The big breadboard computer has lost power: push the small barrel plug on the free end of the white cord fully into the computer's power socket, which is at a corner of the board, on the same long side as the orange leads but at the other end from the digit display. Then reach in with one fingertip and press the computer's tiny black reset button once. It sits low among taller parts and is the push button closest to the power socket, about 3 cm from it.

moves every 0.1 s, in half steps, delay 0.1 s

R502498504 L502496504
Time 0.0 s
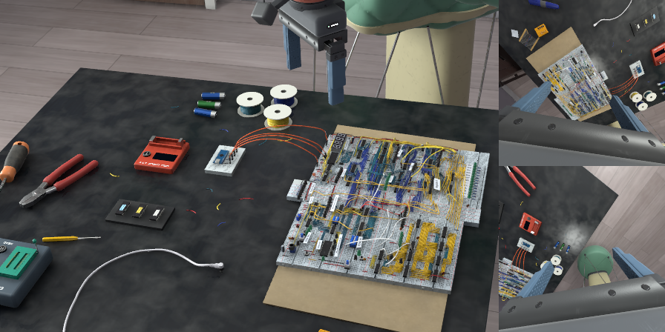C536 R436653640500600500456500590110e402615760 L515657508500600500456500590110e632642534

L496504502500490500500
L486516497500472500500e484494495
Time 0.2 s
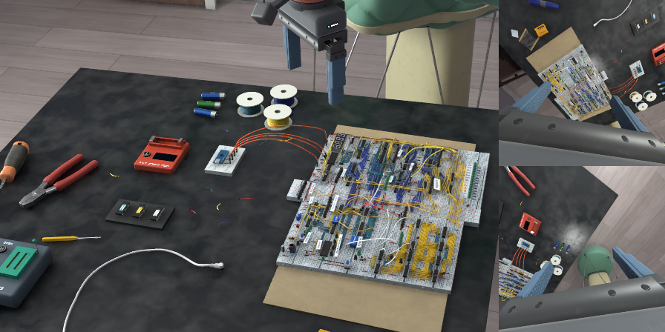C536 R436653640500600500456500590110e402615760 L515657508500600500455500589110e632642534

R500496502 L478526493500458500500e480496493
L472536491500450500500
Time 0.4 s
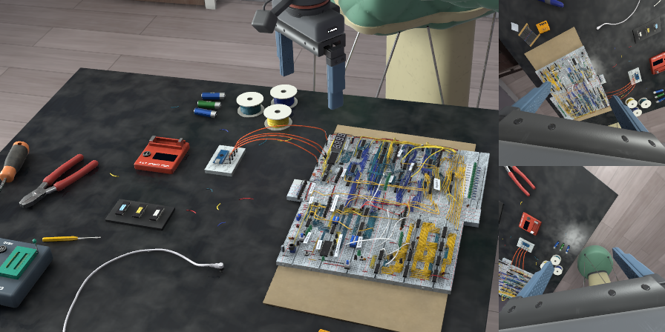C536 R436653640500600500456500590110e402616760 L512660508500600500444500583110e631642534

L467540489500444500500
L465544488498442500500
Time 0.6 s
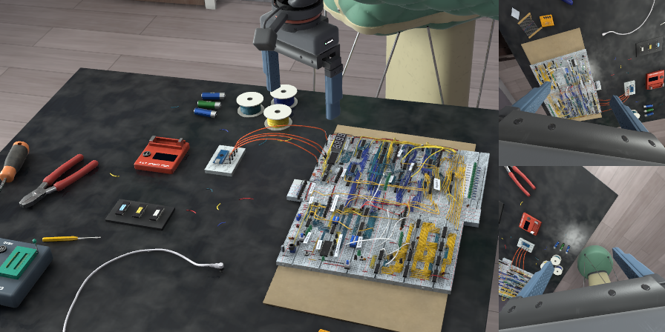C536 R436653640500600500456500590110e402615760 L509664506501600500428500570110e629642533

L465546488498442500496
L463548488500442502500
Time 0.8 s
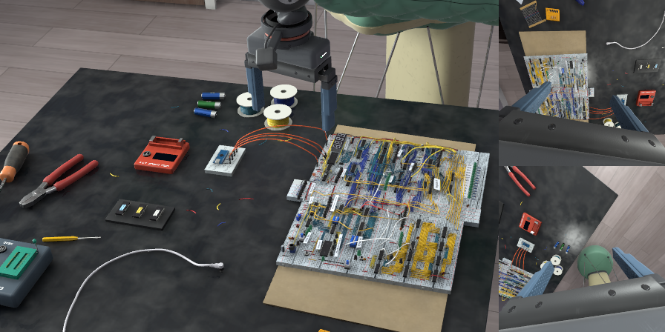C536 R436653640500600500456500590110e402615760 L506668505501600500418501557110e626640533

L461548488500440502486e464468494
L463548488500440500500
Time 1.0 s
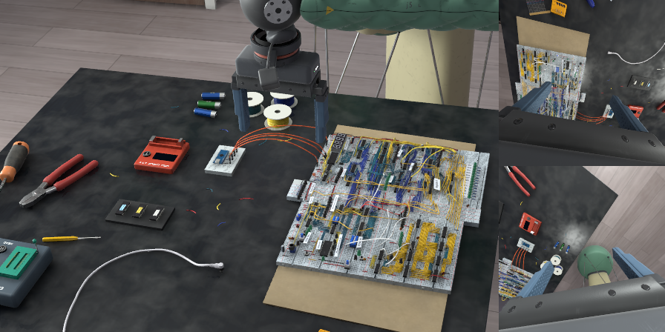C536 R436653640500600500456500590110e402615760 L501676503500600500405500532098e624638532

L463546488498442500491
L463548488498442502500
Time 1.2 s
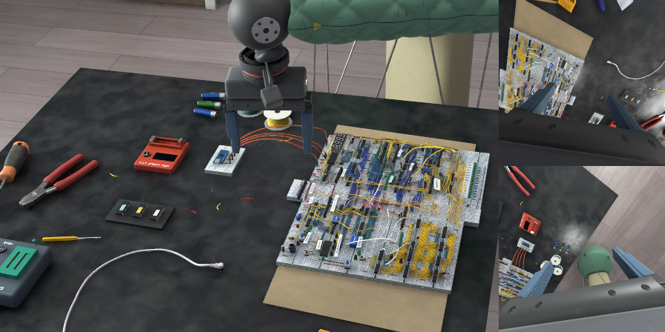C536 R436653640500600500456500590110e402615760 L497681501501600500400501509087e620635531

L464548490500442502490
L465550488500440502500e448476492
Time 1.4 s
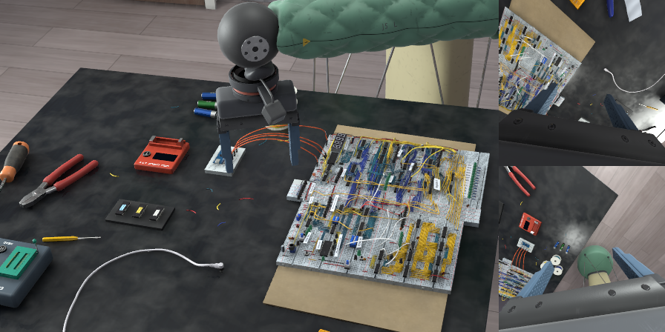C536 R436653640500600500456500590110e402615760 L492687499500600500401500487078e616634531

L465548488498442500490e448484492
L467548489498442500500e448500490
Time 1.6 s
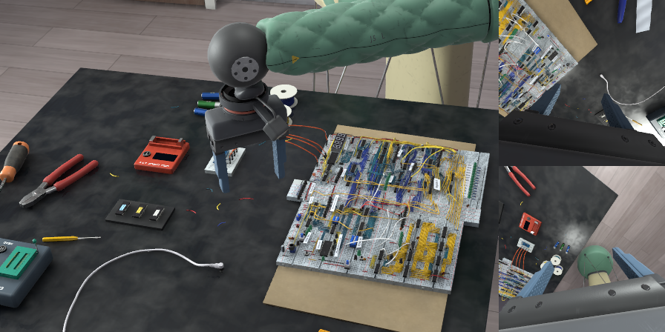C536 R436653640500600500456500590110e402615760 L488693498500600500406500465068e612632530

L467550489500444502491e449518488
L469546489500444502500e451524488
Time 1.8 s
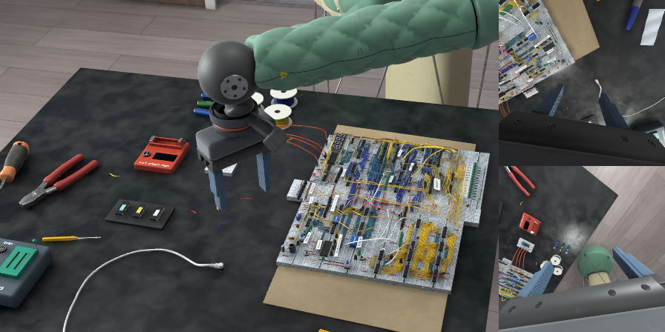C536 R436653640500600500456500590110e402615760 L485699496501600500417501445058e608632529

R502498502 L470548491500444500490e450520490
L469548489498442500500e446520490
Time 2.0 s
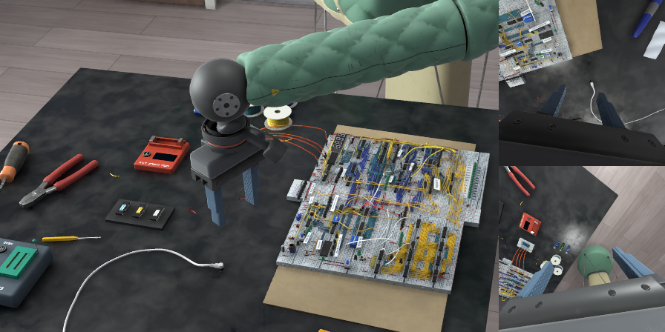C536 R436653640500600500456500590110e402615760 L481705495500600501430501428049e604635528

L472546491498444502492
L478538493500456502500
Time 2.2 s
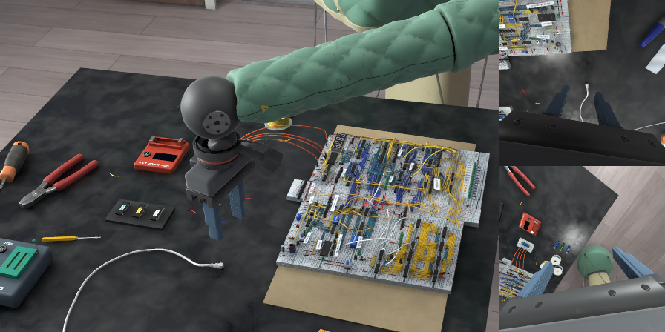C536 R436653640500600500456500590110e402615760 L478709494501600500443500418048e600637527

L484528497500472500500
L490518498498486500500
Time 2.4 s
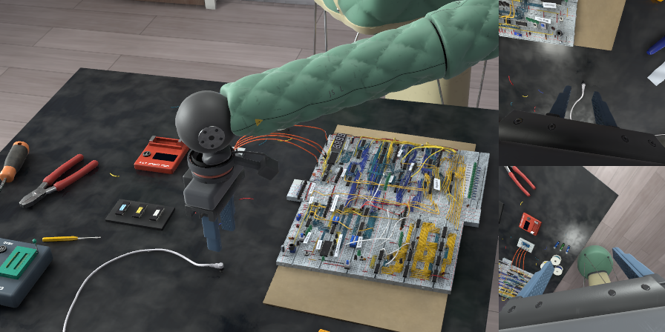C536 R436653640500600500456500590110e402615760 L475715492500600501461500408040e597638527

L496510498
L498502500
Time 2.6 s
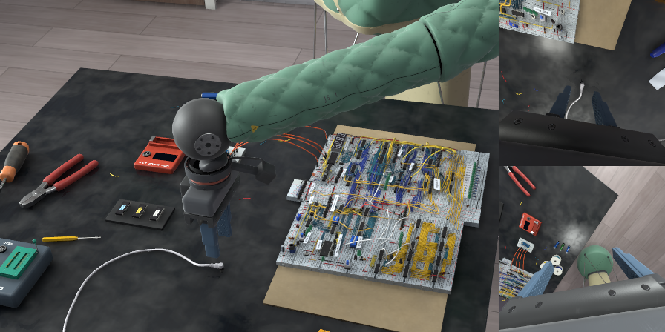C536 R436653640500600500456500590110e402615760 L474718492500600500465500406040e595638526

L500500502
hold
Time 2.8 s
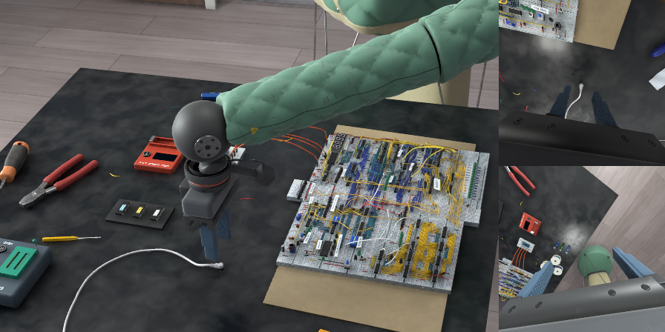C536 R436653640500600500456500590110e402615760 L474718492500600500465500406040e594638526

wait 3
L502494504
L502492506
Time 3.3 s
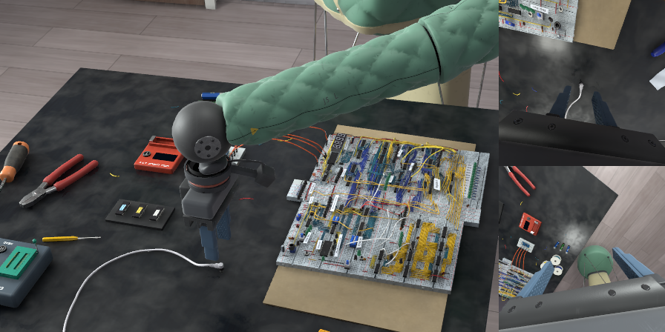C536 R436653640500600500456500590110e402615760 L474718492500600500465500407040e594639526

hold
L502494504
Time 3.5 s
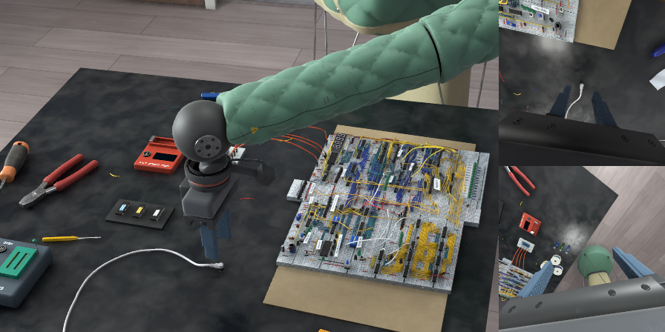C536 R436653640500600500456500590110e402615760 L474718492500600500464500407040e595639526

hold
hold
L500516500500496500500
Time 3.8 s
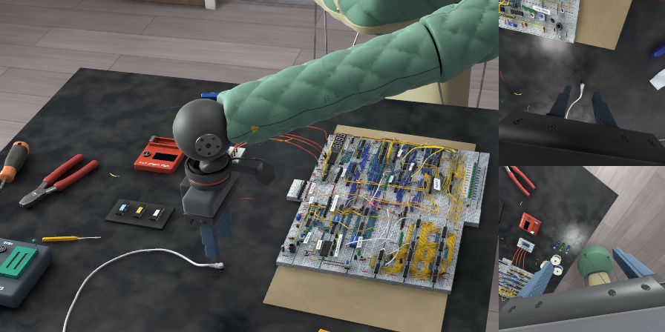C536 R436653640500600500456500590110e402615760 L474718492500600500464500407040e595639526

L500536500500492500500e476526495
L500544502502492500500
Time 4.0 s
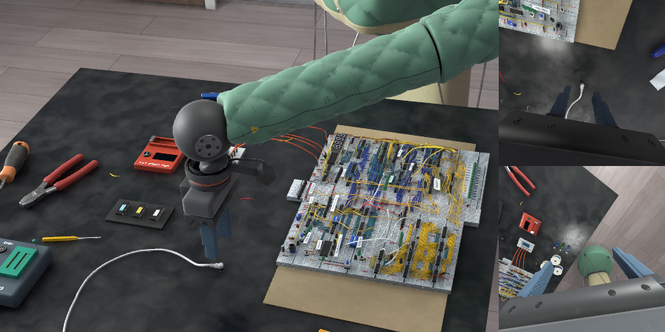C536 R436653640500600500456500590110e402615760 L474719492500600500466500406040e594639526

L500538502502492500500
L500524502
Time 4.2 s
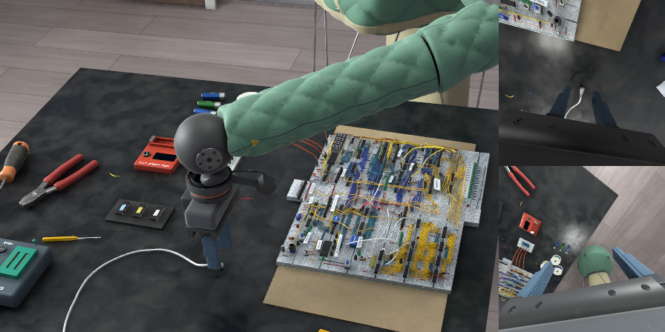C536 R436653640500600500456500590110e402615760 L474725492500600501468501405040e594642526

L502510502
hold
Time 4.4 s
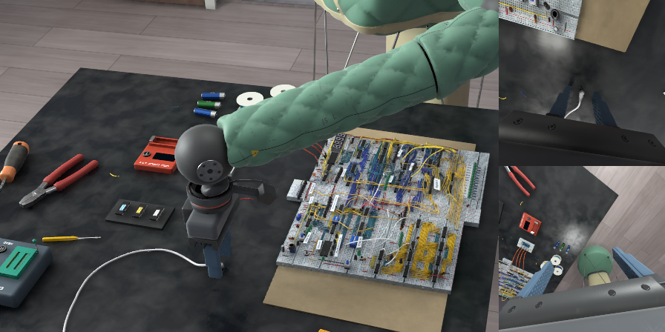C536 R436653640500600500456500590110e402615760 L474728492500600501471501404040e593643526

hold
L500496502498500500460
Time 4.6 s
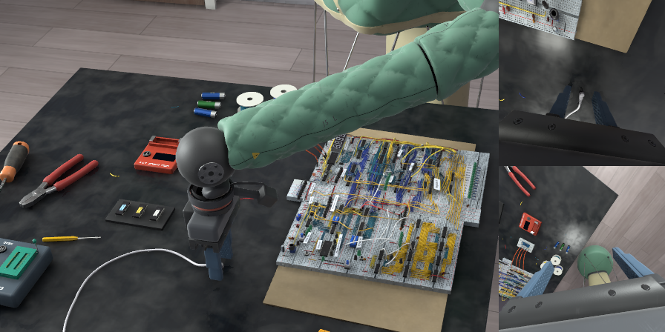C536 R436653640500600500456500590110e402615760 L474729492500600501471501404040e593643526

hold
hold
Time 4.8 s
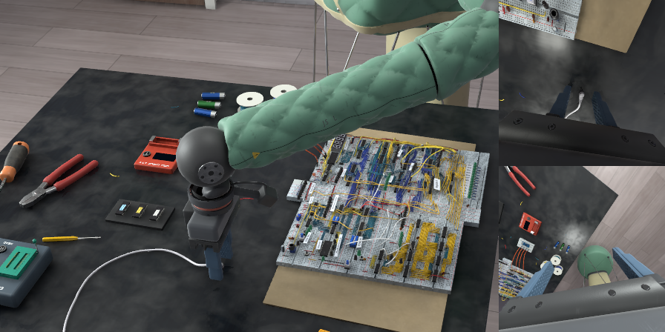C536 R436653640500600500456500590110e402615760 L474729492500600500471500404034e593643526

hold
hold
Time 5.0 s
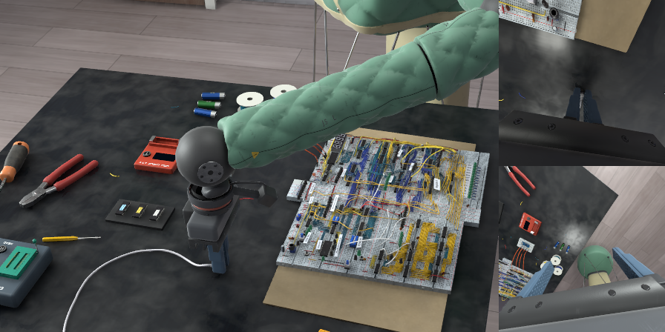C536 R436653640500600500456500590110e402615760 L474729492500600500471500404008e593643526

hold
L504478504
L508460504
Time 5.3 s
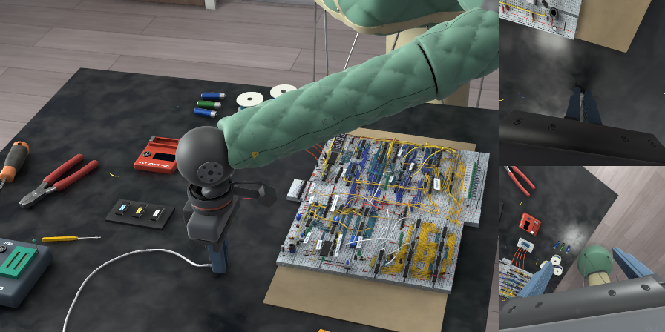C536 R436653640500600500456500590110e402615760 L474729492500600500471500404007e593643526

L518446507
L535446510
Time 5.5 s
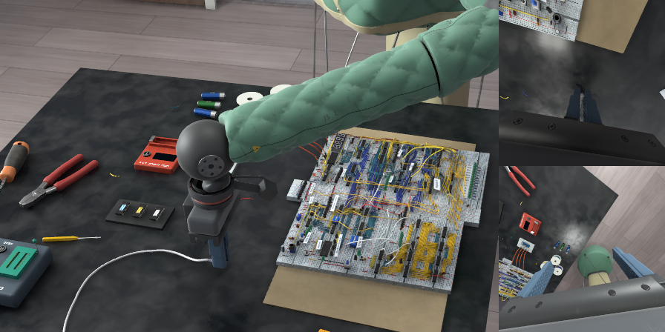C536 R436653640500600500456500590110e402615760 L474725492500600500471500404007e595643526

L559456513500502500500
L579472519
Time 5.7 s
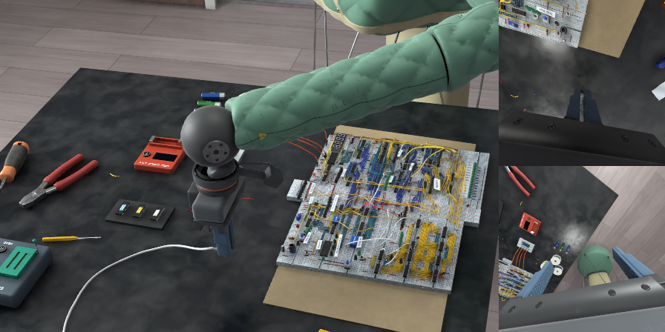C536 R436653640500600500456500590110e402615760 L478719493500600500471500404007e599643526

L583486520502502500500
L577494519502502500500
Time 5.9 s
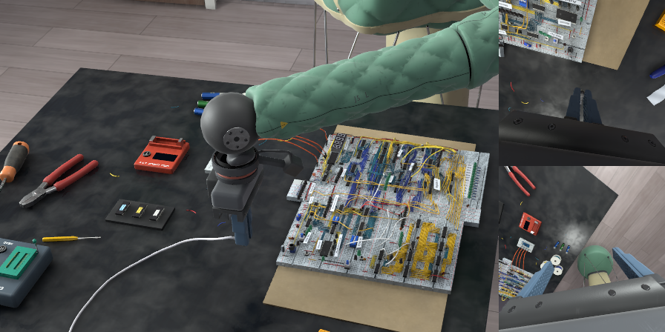C536 R436653640500600500456500590110e402615760 L486717494500600500470500405007e609645527

L567500517500502500500
L551506514
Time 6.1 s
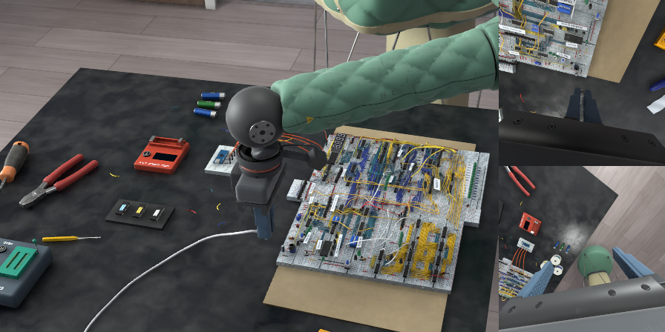C536 R436653640500600500456500590110e402615760 L495716496500600500469500405007e617648529

L535512510
R500498504 L520514505
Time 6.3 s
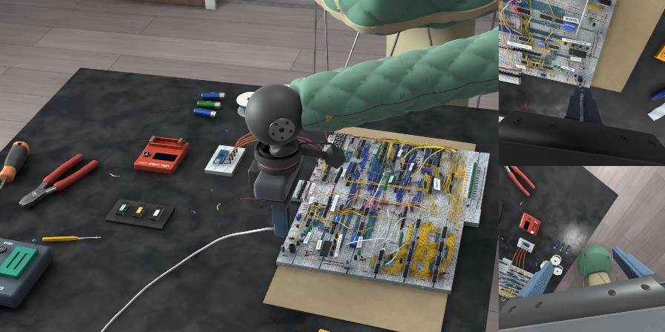C536 R436653640500600500456500590110e402615760 L501717498500600500469500405007e623651531

L508512504
L502508504
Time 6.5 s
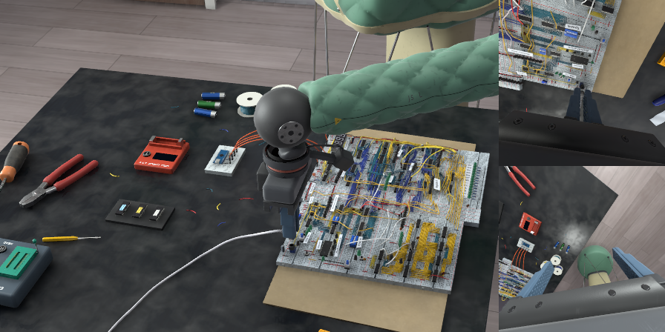C536 R436653640500600500456500590110e402615760 L503719498500600500469500405007e625652531

hold
L500498502
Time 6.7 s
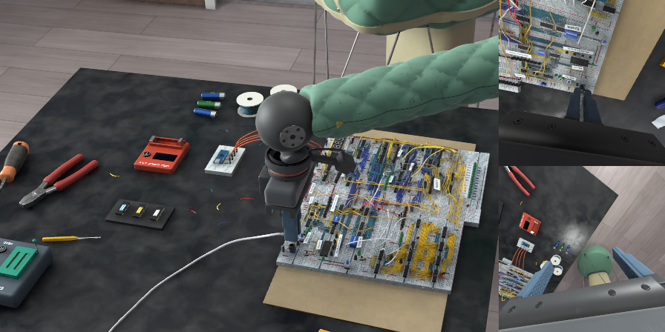C536 R436653640500600500456500590110e402616760 L503720498500600500469500405007e625652531

hold
R502496502
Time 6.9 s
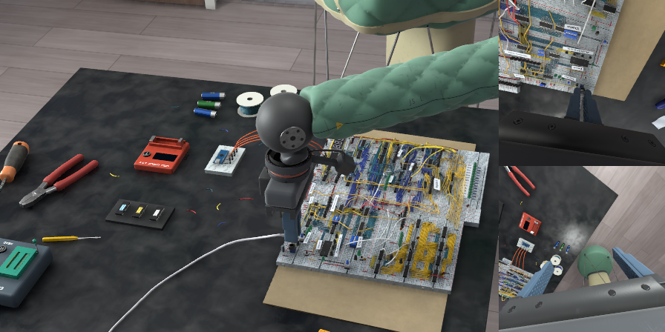C536 R436653640500600500456500590110e402615760 L503721498500600500469500405007e625652531

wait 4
L500498502
L500502500500502500500
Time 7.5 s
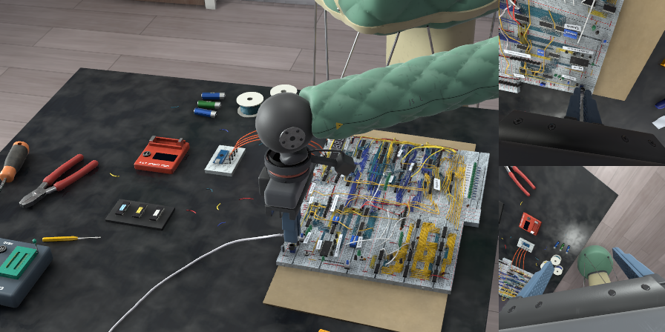C536 R436653640500600500456500590110e402615760 L503721498500600500469500405007e625652531

L500502500
L500502502
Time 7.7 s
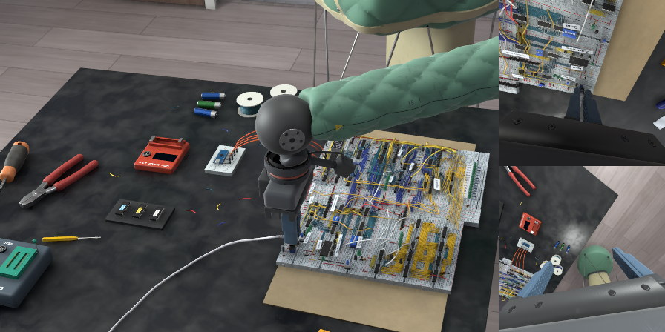C536 R436653640500600500456500590110e402615760 L503722498500600500468500405007e625652531

L502504502
L502504502
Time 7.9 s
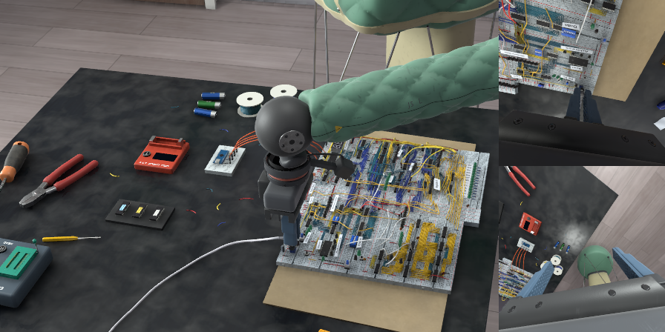C536 R436653640500600500456500590110e402615760 L503722498500600500468500405007e625652531

R500498504 L502504502
hold
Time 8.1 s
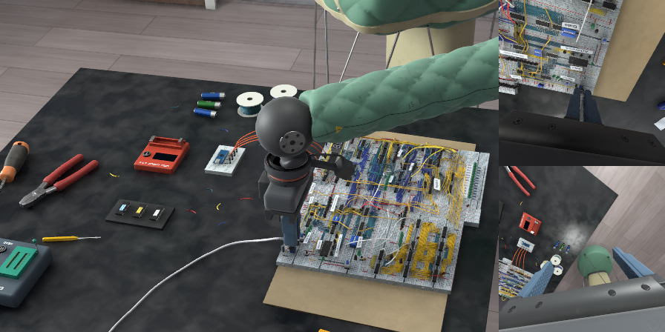C536 R436653640500600500456500590110e402615760 L503723498500600500468500405007e625652531

hold
hold
L502508502
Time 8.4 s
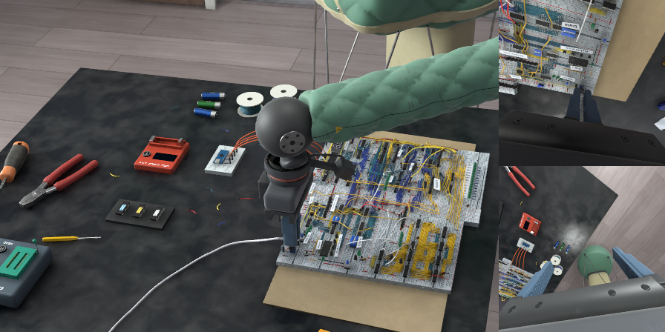C536 R436653640500600500456500590110e402616760 L503723498500600500468500405007e625652531

L502514502
L504518502e484492497
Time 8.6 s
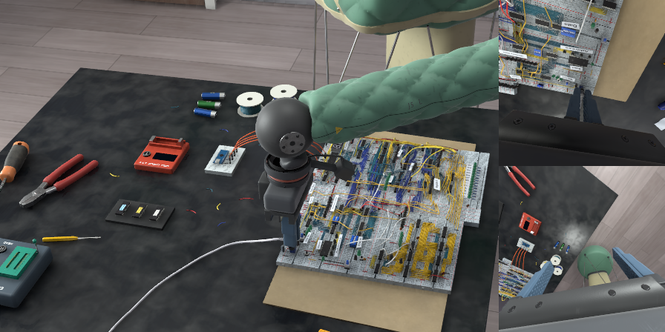C536 R436653640500600500456500590110e402616760 L503723498499600500468500405007e625652531

L504520502
L504518502
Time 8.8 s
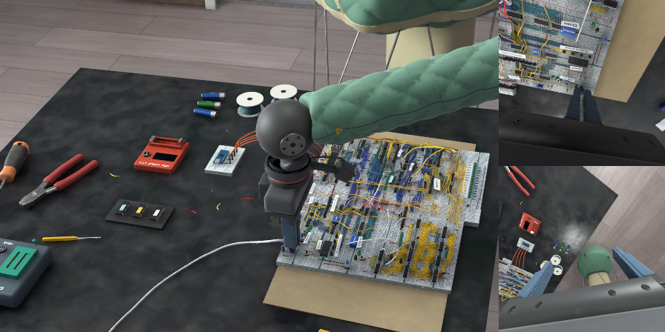C536 R436653640500600500456500590110e402615760 L503724498499600500468500405007e625651531

hold
L504506502
L504500502
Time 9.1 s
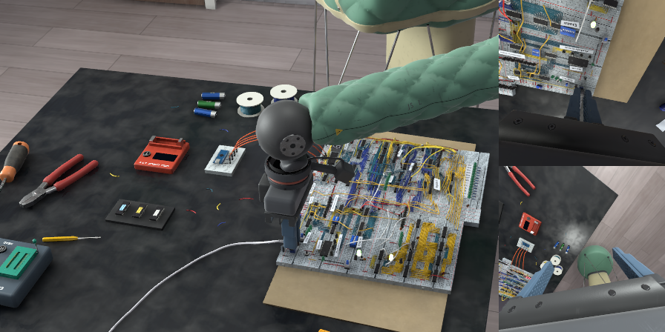C536 R436653640500600500456500590110e402615760 L503724498499600500468500405007e624651531

L504496502
L504492502
